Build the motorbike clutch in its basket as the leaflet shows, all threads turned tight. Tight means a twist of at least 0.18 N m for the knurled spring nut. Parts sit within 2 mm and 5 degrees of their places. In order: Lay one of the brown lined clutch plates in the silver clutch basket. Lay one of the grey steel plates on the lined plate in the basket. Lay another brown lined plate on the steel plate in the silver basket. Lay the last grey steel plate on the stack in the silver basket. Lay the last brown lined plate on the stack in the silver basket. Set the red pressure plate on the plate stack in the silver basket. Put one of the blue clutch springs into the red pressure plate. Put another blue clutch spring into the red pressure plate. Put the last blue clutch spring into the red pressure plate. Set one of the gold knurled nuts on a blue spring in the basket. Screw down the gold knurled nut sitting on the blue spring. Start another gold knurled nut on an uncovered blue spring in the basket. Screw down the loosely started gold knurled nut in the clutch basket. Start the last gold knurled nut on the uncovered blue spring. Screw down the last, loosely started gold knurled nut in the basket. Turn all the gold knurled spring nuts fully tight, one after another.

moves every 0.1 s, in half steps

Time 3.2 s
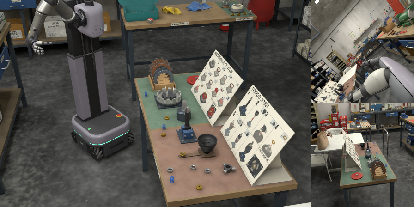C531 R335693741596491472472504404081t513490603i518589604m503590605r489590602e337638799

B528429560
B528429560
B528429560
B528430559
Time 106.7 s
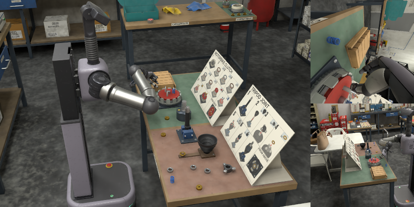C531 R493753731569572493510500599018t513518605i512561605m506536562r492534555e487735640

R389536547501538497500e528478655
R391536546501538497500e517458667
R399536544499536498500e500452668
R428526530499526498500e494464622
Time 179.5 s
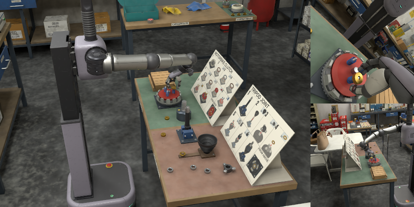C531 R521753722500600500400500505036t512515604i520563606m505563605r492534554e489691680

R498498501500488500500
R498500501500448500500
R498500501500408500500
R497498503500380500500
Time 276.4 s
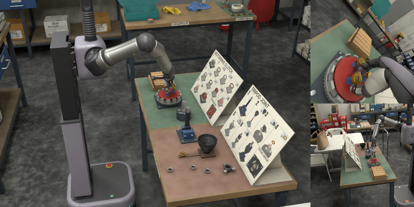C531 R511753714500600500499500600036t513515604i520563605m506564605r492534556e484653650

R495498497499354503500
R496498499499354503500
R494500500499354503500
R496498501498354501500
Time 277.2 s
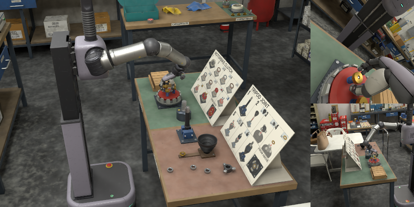C531 R511753714500600499401500512036t513515604i520563605m505563606r492534556e489669673

R497498499500488500500
hold
hold
Rt500504500i500495500m500495500
Rt500505500i500494500m500494500
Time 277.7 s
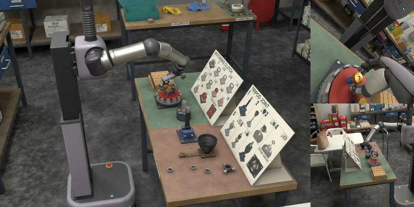C531 R510753714500600500400500509036t513515604i520563605m505563606r492534556e489669674

R498498501t500505500i500494500m500494500
Rt500505500i500494500m500494500
Rt500504500i500494500m500494500
Rt500504500i500494500m500494500
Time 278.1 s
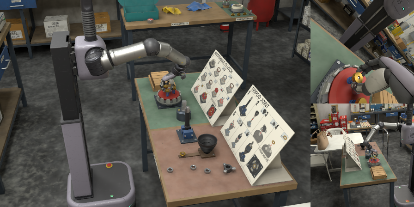C531 R510753714499600500400500509022t513521605i520555606m505555606r492534556e489669674

Rt500500499i500498499m500498499
Rt500509497i499495498m500495497r500500499
Rt501518495i498491497m499492496r500500497
Rt502524492i498487496m499488495
R498498501500508500500
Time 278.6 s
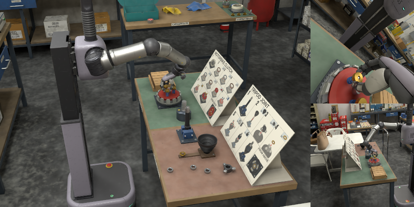C531 R510753714500600500400500509018t513523604i520554605m505553605r492534554e489669674

R498498501500544500500i498486495m500488495r500500498
R498498501500588500500r500500498e500466448
R498498501500622500500t503523492m500489495r500500498
R498498501500640500500
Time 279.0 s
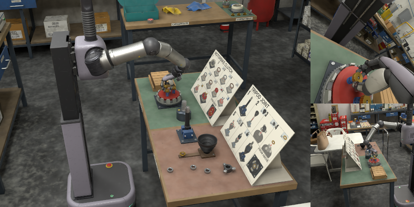C531 R510753714500600500411500545017t511523604i521553605m506552605r492534551e489665667

R498498501500644500500t505523492r500500498
R498498501500646500500
R498498501500646500500
R498498501500646500500t505524491i497488496r500501498
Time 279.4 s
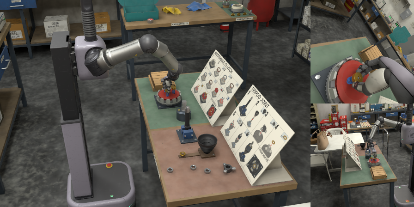C531 R511753714500600500472500596017t512523604i521553605m506552605r492534549e486656654

R498498501500646500500
R498498501500646500500
R498498501500646500500e500510468
R498498501500646500500r500501499
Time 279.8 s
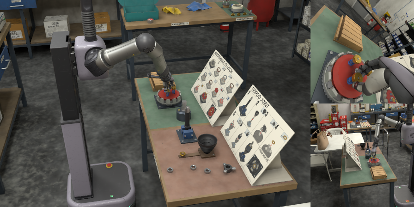C531 R511753714499600501542500591017t511523604i520553605m506552605r492535548e483653648

R496498501498644501500
R496498501498644501500
R496498501497644499500e519528576
R496498501499646498500t506524491r500501500
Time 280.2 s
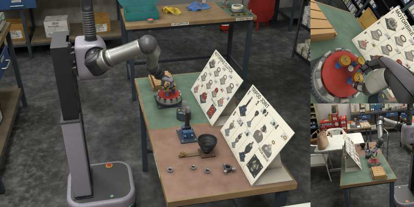C531 R511753713499600501598501521017t512523604i520553605m506552605r492536547e486657653

R497498503499646498500
R497498503499646498500
R497498505497646499500
R497498505497646499500
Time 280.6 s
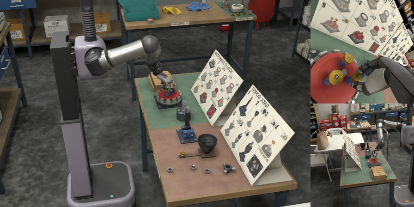C531 R511753713500600501587500451017t513523604i520553605m506552605r492537547e488663667

R497498505498644501500
R499498504500644500500
R499498504500646500500
R499498504500646500500
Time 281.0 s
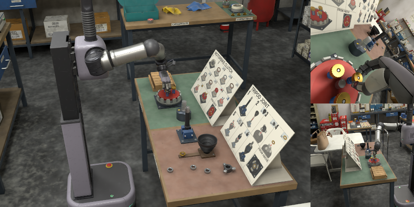C531 R510753713500600500514500401017t513523604i520553605m506552605r492537547e489672675

R499498504500646500500
R501498504500646500500
R501498502499646498500
R501498502499646498500
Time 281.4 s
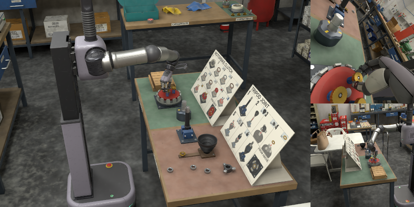C531 R510753713500600500437500422017t512523604i520553605m506552605r492537547e490680676

R501498502500646500500
R500498500500642500500
R500498500500618500500
R498498501500588500500t509523491i497487495
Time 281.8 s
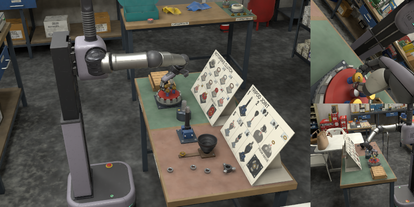C531 R510753713500600500401500488017t509524604i521553605m506553605r492537547e492682666

R499498503500566500500
R499498503500556500500
R499498503500554500500
R499498503500550500500t512524491
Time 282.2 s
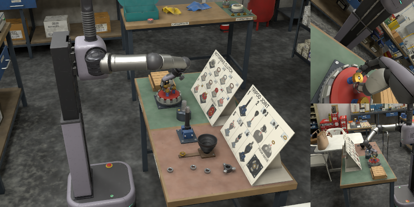C531 R510753713500600499403500523017t509524604i520553605m506553605r492537547e492682658

R499498503500536500500
hold
R498498501500510500500
hold
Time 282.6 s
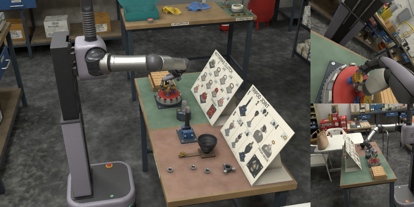C531 R510753714500600499407500537017t510524604i520553605m506553605r492537547e492681655

hold
Rt513524491
Rt507512497i499493498m499494498
Rt499500500i500499500m500499500
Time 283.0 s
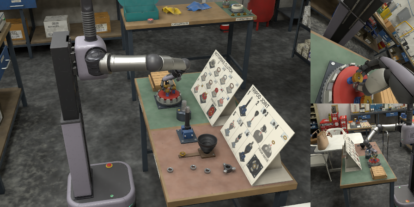C531 R510753713499600500408500538017t510524604i520553605m506553605r492537547e492681654

Rt500499500i500502500m500501500
Rt500498500i500503500m500503500
Rt501497500i500504500m500504500
Rt502493500i500508500m500508500r500499502
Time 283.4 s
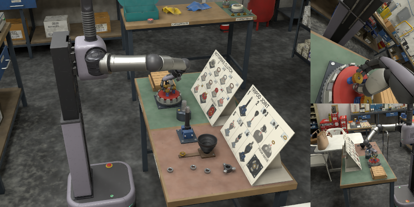C531 R510753713499600500408500539023t509521604i521556605m506556606r492537547e492681654

Rt503492500i499509500m500509500r500499504
Rr500499504
Rt502497501m500503500r500499505
Ri500501500r500499504
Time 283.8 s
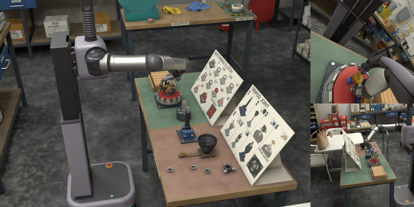C531 R510753713499600500408500539038t511514604i520564605m506565606r492535551e492681654

Rt501501500r500499504
Rt501501500
R499498503500474500500
R499498503500430500500
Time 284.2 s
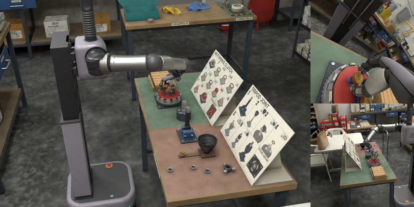C531 R510753713499600500408500538038t512514605i520565605m506565606r492534555e492681655

R499498503500390500500
R497498503500366500500
R502488506500356500500
R510470511500354500500
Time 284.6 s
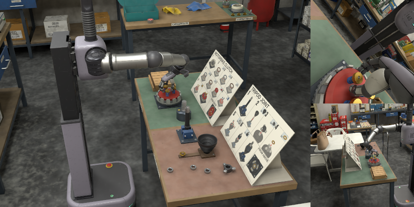C531 R511753714500600500404500471038t513514605i520565605m506565606r492534555e491683669

R528462527500352500500
R550470545497354499500
R554494550497352499500
R543522541497352499500
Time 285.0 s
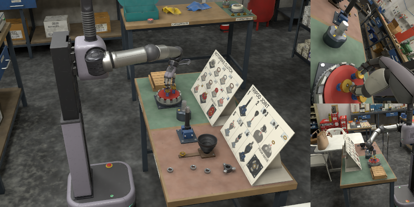C531 R516749718500600500448501415038t513514605i520565605m506565606r492534555e488680683

R525532524498376501500
R509524510500420500500
hold
hold
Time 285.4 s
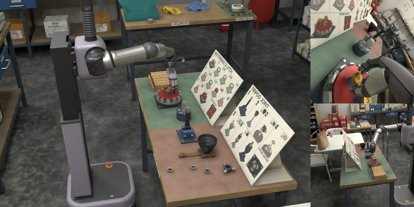C531 R520753722500600500510500400038t513514605i520565605m506565606r492534555e487678685

hold
hold
Rt500504500i500495500m499495500
Rt500505500m499494500
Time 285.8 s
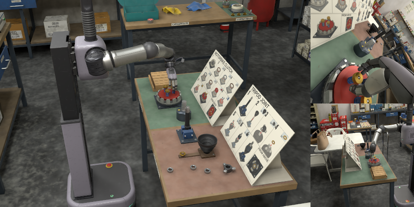C531 R520753722500600500511500401035t513516605i520562606m505563606r492534555e487678685

Rt500505500i500494500m500494500
Rt500505500i500494500m500494500
Rt500505500i500494500m500494500
Rt500505500i500494500m500494500
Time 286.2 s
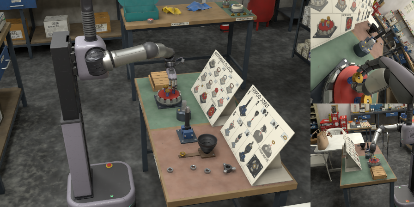C531 R520753722500600500511500401023t513521605i520556606m505556606r492534555e487678685

Rt500505500i500494500
Rt500504499i500497499m500497498
Rt501513496i499494498m500493497r500500499
Rt502522492i498490496m499489495r500500497
R498498501500506500500t502524491i498488496m499488495
R498498501500538500500t502524491i498487495m499486494
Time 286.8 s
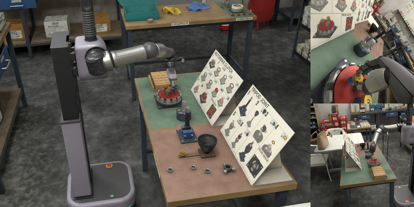C531 R520753722500600500511500401018t513524604i520553605m505554606r492534553e487678685

R498498501500576500500r500500498
R498498501500606500500i498488496r500500498
R498498501500618500500r500500498
R498498501500622500500
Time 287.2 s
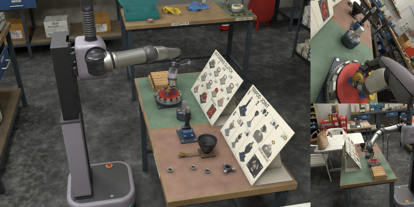C531 R521753722500600500462500408017t512524604i520553605m505554606r492534551e485686689

R498498501500622500500r500500498
R496498501498624501500
R498498501498620501500
R498498501498600501500t504520493i498490497m500488495r500501498
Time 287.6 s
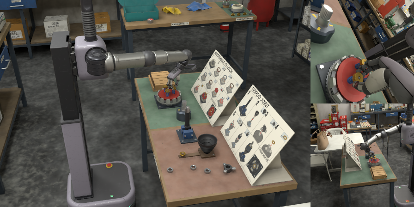C531 R521753722500600499412500453017t511524604i521553605m504554606r492534549e483694693

R498498501500578500500t505522492i497488496m500487494
R496498501500562500500t506519493i497490496m500488495
R497498503500554500500t507522492i497489496m500487494r500501499
R497498503500552500500t507523491i497488495
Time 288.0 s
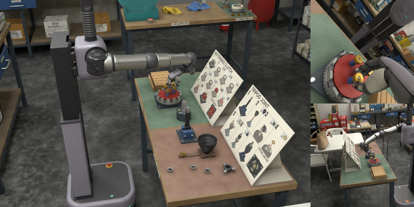C531 R520753722500600499400500491017t510524604i521553605m504554605r492535547e487693685

R499498503500550500500i497488496
R499496503500550500500
R499496503500550500500t507523491
R499498503502550499500
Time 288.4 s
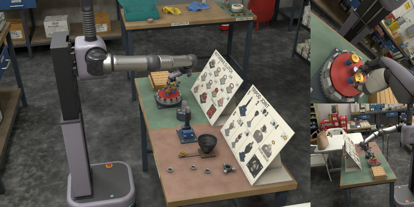C531 R520753722499600499402500519017t510524604i520553605m504554605r492536547e490692676

R499498503502548499500
R499496503502534499500
R499496503500520500500t508523491
hold
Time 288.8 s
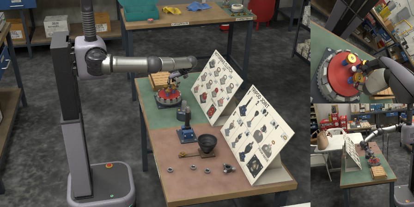C531 R520753721499600500408499539017t509524604i520553605m504554605r492536547e491690668

hold
hold
Rt510523491i497487495
R499498503499508498500
R499498503499520498500
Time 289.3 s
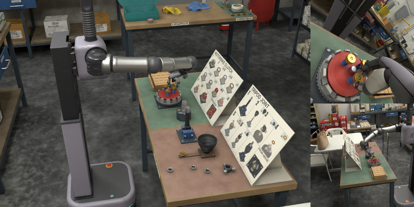C531 R520753721499600500409499541017t510524604i520553605m504554605r492536547e491690667

R499498503499530498500
R499498504500538500500t511524491
R499498504500540500500
R501498504500542500500t513524491e501484460
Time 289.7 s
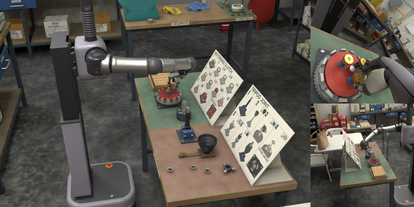C531 R520753722499600500416500554017t509524604i520553605m504553605r492536547e492689662

R498498501500536500500
hold
hold
Rt515525490
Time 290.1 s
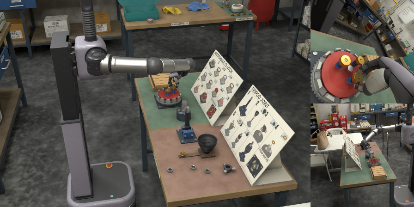C531 R520753722499600500427499568016t508524604i520553605m505552605r492536547e492687658

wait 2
Rt508513497i499493498m500494498
Rt499500500i500499500m500499500
Rt500499500i500502500m500501500
R499498498t501498500i500503500m500503500
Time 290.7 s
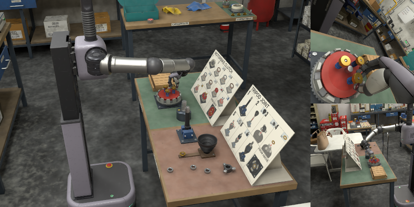C531 R520753722499600500427499569019t506522604i520554605m505554605r492536547e492687657

Rt502497500i500504500m500504500
Rt503492500i500508500m500508500r500499502
Rt504492500i500509500m500510500r500498505
Rm500507500r500498505
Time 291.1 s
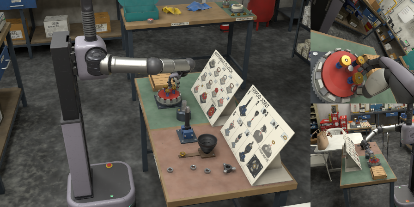C531 R521753722499600500428499569033t509516604i520561605m505562605r492535549e492687657

Rr500499505
Rt502499500i500501500r500500504
Rr500500503
Rr500500502
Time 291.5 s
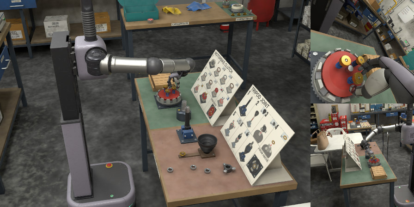C531 R521753722499600500428499569039t512513604i520565605m505565605r492534554e492687657

R499498503499476498500
R499500503499432498500r500500501
R499500503500390500500t500501500
R497500503500366500500
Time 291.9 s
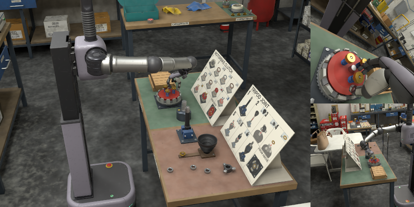C531 R521754721500600500407500536039t513514604i520565605m505565605r492534555e491689666

R489486506500356500500
R477466507498354501500
R454460515498352501500m501502500
R432470522498352501500
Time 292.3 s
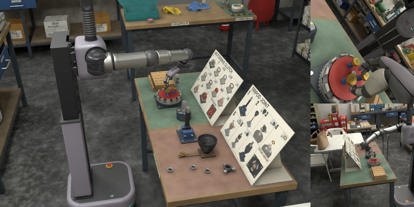C531 R518750723501600500406501467038t513514604i520565605m505565605r492534556e487689685

R428496524498352501500
R445522518498352501500
R468532511498378501500
R483524506498422501500
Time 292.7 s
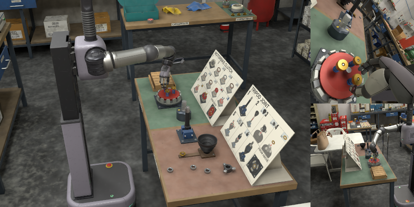C531 R509752726501600500465500406038t513514604i520565605m505565605r492534556e486683687

hold
hold
R500500500500496500500
hold
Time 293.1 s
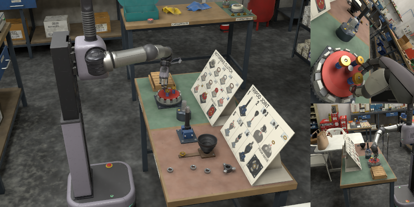C531 R508753726501600499475500403038t513514604i520565605m505565605r492534556e486682687

hold
hold
Rt500504500i500496500m500496500
Ri500495500m500495500
Rt500504500i500495500
